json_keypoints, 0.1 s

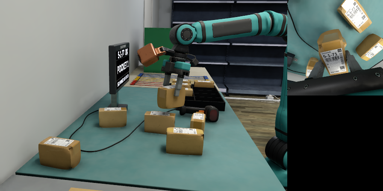R 506 442 983, 8 20 -98, -92 39 0, 53. Camera 143 1335 1219, 46 -85 -26, -88 -48 2
{"arm": {"points": [496.7, 417.9, 1100.2, 540.0, 427.4, 982.8, 472.7, 455.9, 983.0]}}

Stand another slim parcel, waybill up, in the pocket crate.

{"arm": {"points": [489.4, 347.7, 1100.1, 531.7, 351.3, 982.7, 472.0, 386.4, 982.7]}}
